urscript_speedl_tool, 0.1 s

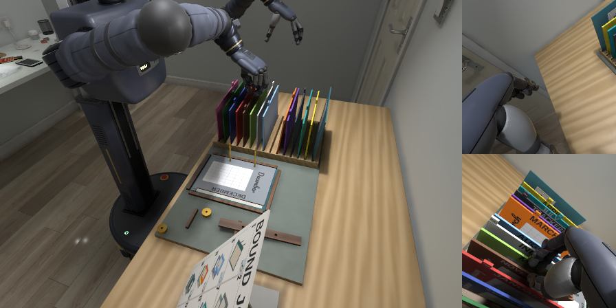R 64 396 767, 0 100 -1, 94 0 -34, 8, tips 16 35 124, 24 58 125, 7 58 125, -10 40 66, -21 39 60. L 190 329 1038, 0 100 0, -96 0 29, 96, tips 15 12 123, 21 -106 124, 4 -106 125, -12 -107 122, -28 -104 102. Base. Camera 578, -1 65 76, 100 2 0

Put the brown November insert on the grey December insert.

speedl(in_tool([0.001, 0.036, 0.005, 0.00, 0.00, 0.00]), a=5) # right
rq_move(234) # right
set_thumb([0.000, 0.000, 0.000]) # right
set_index([0.000, 0.000, 0.000]) # right
set_middle([0.000, 0.000, 0.000]) # right
set_ring([0.000, 0.000, 0.000]) # right
set_little([0.000, 0.000, 0.000]) # right
speedl(in_tool([0.000, 0.000, 0.000, 0.00, 0.00, 0.00]), a=5) # left
rq_move(0) # left
set_thumb([0.000, 0.000, 0.000]) # left
set_index([0.000, 0.000, 0.000]) # left
set_middle([0.000, 0.000, 0.000]) # left
set_ring([0.000, 0.000, 0.000]) # left
set_little([0.000, 0.000, 0.000]) # left
set_base([0.000, 0.000, 0.00])
